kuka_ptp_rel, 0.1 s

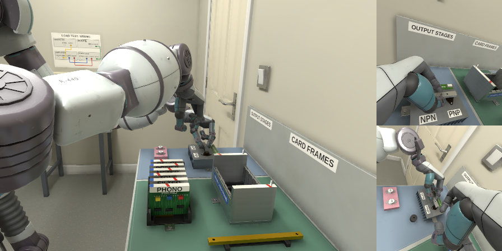R joints 65 37 -66 107 56 -66 19, 647 -1 163, -1 0 -100, 70 71 -1, 15, tips 24 34 134, 26 83 135, 8 54 93. L joints 26 13 -4 91 52 -65 19, 733 117 67, 0 -74 -67, -100 0 0, 0, tips 21 -41 153, 25 -69 155, 8 -55 87. Torso joints 568. Base. Camera 531 -760 407, 14 95 -28, 99 -14 4

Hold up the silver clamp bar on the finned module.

R: GRIP(14.5)
L: PTP_REL {A1 0.15, A2 0.08, A3 -0.01, A4 0.34, A5 -0.08, A6 -0.31, A7 0.40}
L: GRIP(0.2)
L: SET_middle({middle_x 0.0, middle_y -0.1, middle_z -1.4})
